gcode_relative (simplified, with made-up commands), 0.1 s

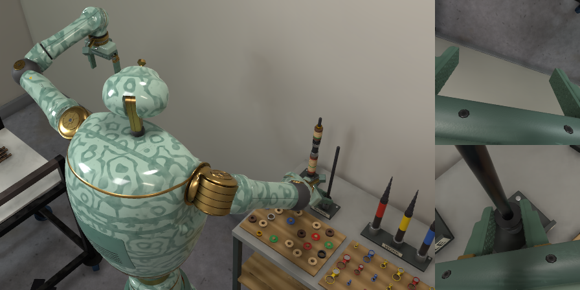R 596 -380 64, 59 -49 -64, -63 -78 1, 30. L 373 459 478, 0 0 -100, 0 100 0, 110. Base. Camera -656 -718 1536, 60 40 -69, 55 -84 -1

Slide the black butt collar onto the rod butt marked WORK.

T1 G91 G1 X0.0 Y0.1 Z-5.3 A0.0 B0.0 C0.0 S21.2
